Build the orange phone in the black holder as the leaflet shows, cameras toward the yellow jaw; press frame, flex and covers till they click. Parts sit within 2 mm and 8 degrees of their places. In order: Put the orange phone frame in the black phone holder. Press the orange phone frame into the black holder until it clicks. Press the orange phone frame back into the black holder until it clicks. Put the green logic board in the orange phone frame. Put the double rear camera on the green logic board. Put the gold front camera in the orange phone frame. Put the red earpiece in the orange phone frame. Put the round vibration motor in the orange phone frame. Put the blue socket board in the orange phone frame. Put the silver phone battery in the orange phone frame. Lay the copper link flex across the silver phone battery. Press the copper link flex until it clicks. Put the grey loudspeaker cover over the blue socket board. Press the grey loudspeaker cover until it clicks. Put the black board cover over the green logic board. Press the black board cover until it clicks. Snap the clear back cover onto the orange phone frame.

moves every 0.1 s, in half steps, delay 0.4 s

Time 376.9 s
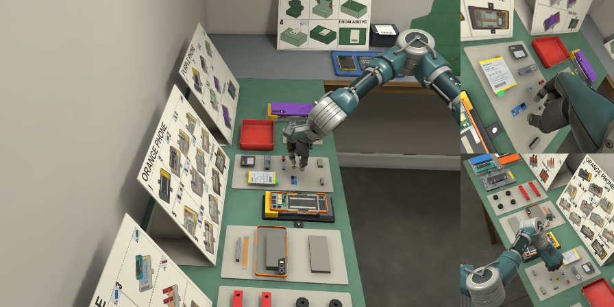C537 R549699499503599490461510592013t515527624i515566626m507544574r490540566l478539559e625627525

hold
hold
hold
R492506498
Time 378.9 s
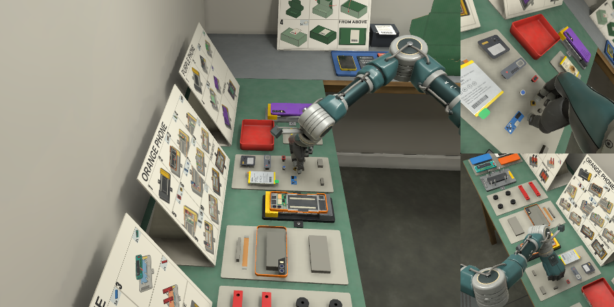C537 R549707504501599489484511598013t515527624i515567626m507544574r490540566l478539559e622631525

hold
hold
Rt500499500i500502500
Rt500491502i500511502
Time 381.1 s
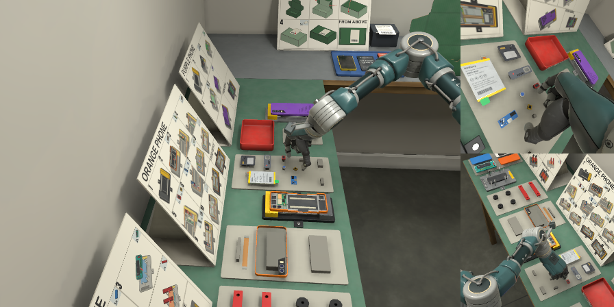C537 R549702505501600492452508587040t516511616i515588624m507544574r490540566l478539559e631631528

R499504503503448505500t500507500i501489500
R499504503503448505500i501495500e540532513
R499504503505448504500t500502500i500496500
R499504503505448504500t499495499i500498499
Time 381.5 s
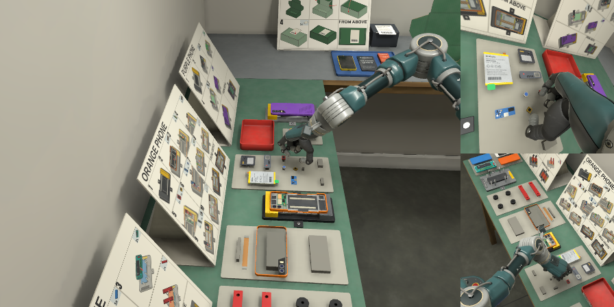C537 R548703506500600494424504565021t517523606i516574607m507544574r490540566l478539559e639634532

R498502504505448504500t500496500i500498500
R499502503504448502500t501500500i500499500
R499504503504448502500t501503499i501497499m500500499r500500499
R499504503504448502500t500501500i500500501m499500500r500500501
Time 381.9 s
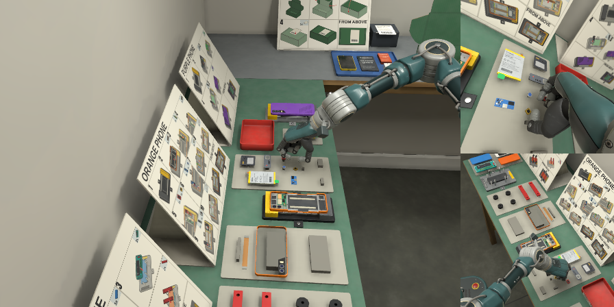C537 R548704507498600497406500533009t517530607i518565608m507544574r490540566l478539559e647639535

R499506503505448501500t500501500i500499500r500500501
R499504503505446501500t500501501i500501501m500500501r500500501e496504500
R501504502505446501500i500501500
R499502503505448501500t500501500
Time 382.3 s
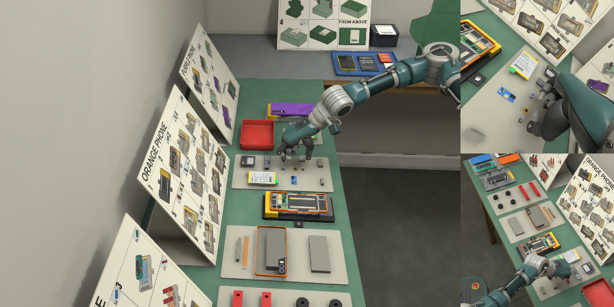C537 R547705508497600499400497498009t518529606i518563608m507544574r490540566l478539559e650641535

R500504500505452501500
R500502500504460500500
R502502499503470501500
R500500500503482501500
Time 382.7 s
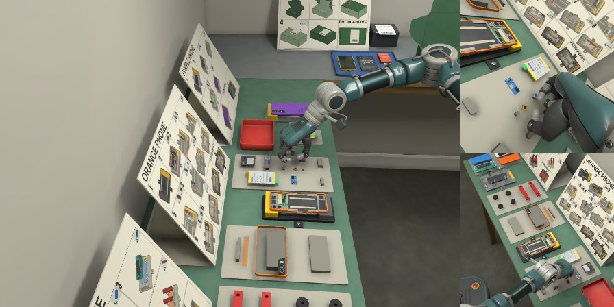C537 R547706510496600501407496463008t518530607i518563608m506544574r490540566l478539559e650642536

R502500499
R501498497500498500500
hold
hold
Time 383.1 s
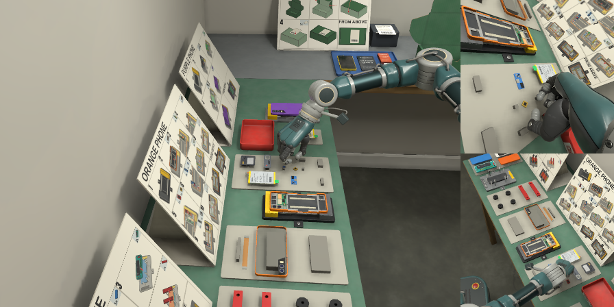C537 R547707510494600503421498438008t518531606i518563608m506544574r490540566l478539559e647645535

R507512484502502499500
R513526474503506501500
R512530477
R506526490
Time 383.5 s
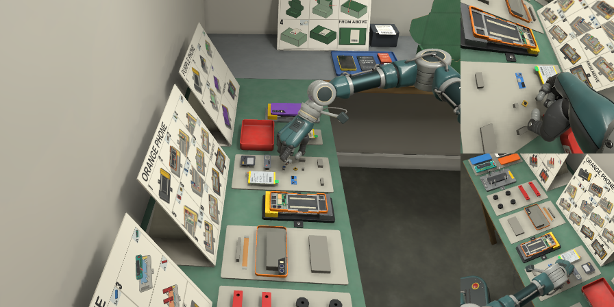C537 R547707510494600503423498436008t518531606i518563608m506544574r490540566l478539559e646646535

R501516497
hold
hold
hold
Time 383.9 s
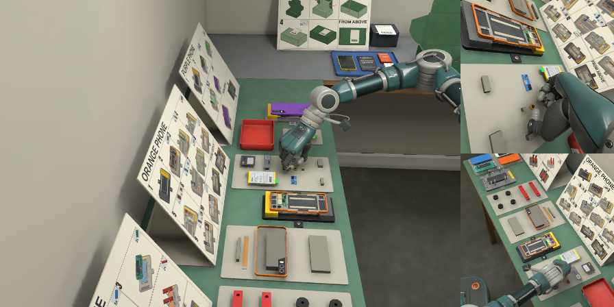C537 R548711507494600504422498438008t518531606i518563608m506544574r490540566l478539559e647646536

Rt500505500i500495500
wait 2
Ri501495500
Rt500501500i501495500
Rt500497500i500499500
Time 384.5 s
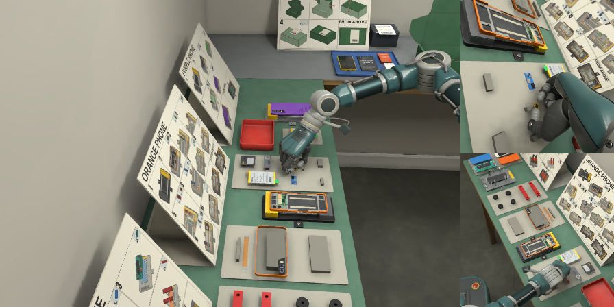C537 R548713507494600504422498438007t518531607i518562608m506544574r490540566l478539559e647647536

Rt500501498i500498498m500500499r500500499l501500499
Rm500500497r500500497l501501498
R501492497t500504498i500496498l501500497
R501480497i501496499m500500497r500500497
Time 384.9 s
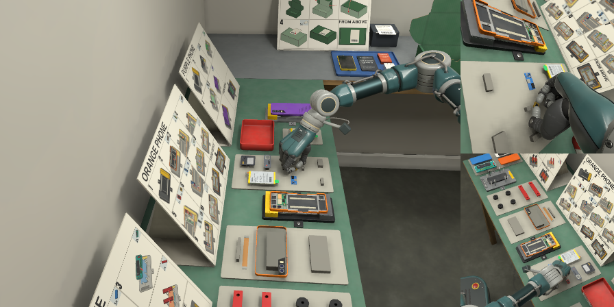C537 R548713507494600504422498438000t518535607i519557608m506544574r490540566l478539559e647647536

R495462487500494500500t501504498i501495498m500500497r500500497l500500498e492486498
R486448469500484500500t501506498i501495498m500500497r500500497l500500498e478480494
R471452443500468500500i501494497m500500497r500500497l500501498e452482489
R460474421500452500500t500507497i501493497m500500497r500501497l500501498e424494482
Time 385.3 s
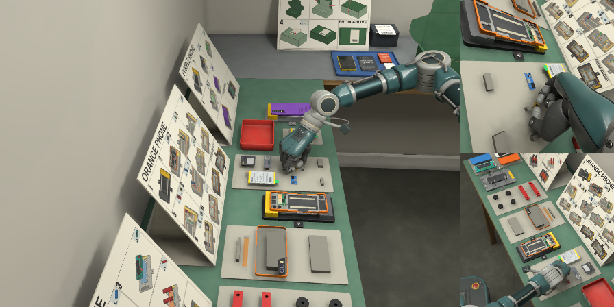C537 R548713507494600504422498438001t518534606i519557607m506544572r490540564l479539558e647647536

R452492403499442498500t500508496i501492496m500500497l500501498
R447498394499436498500
R449498393500436500500t501509495m500500497r500501498l500501498
R454498402498442501500e396514450
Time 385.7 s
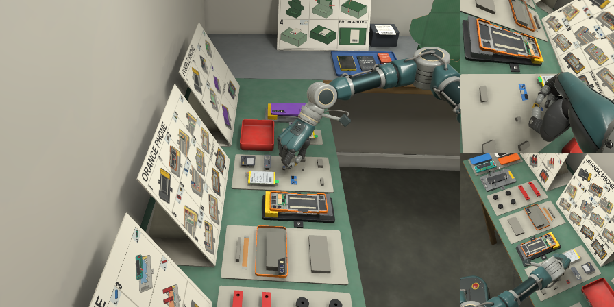C537 R546705502494600504429498430001t518534606i519556608m507544569r490540561l479539555e643644535

R462504420498452501500e416512452
R472510440499464503500m500501498r500501498l500501499e437514460
R485514462501478502500e461516474
R494506482e480504486
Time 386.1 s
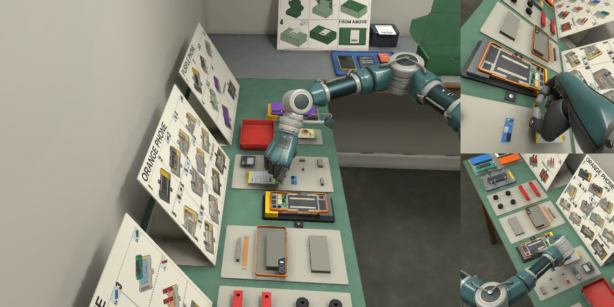C537 R535704482493600501464499407001t517534607i518556608m507544565r490541559l478541553e622645527

R500500496e492502495
hold
hold
R499504498501500497500
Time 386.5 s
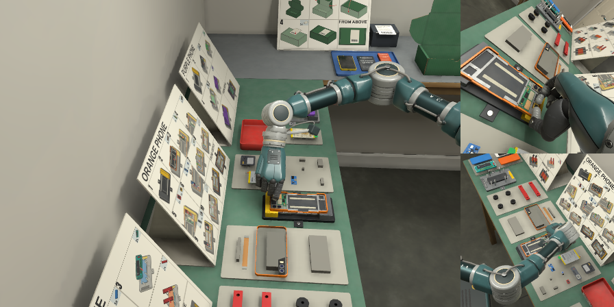C537 R529706469493600499491498400001t517534607i518556608m507545563r490542556l478542551e608648519

R496508498
R498506497501500497500
hold
R502498499502500499500
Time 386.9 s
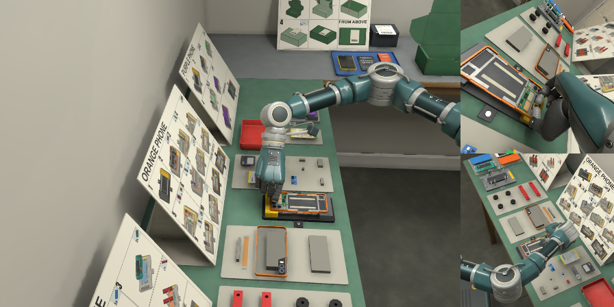C537 R529706469493600499491498400001t517534607i518556608m507545562r490542556l478542551e608648519

hold
hold
hold
R501500497502498499500
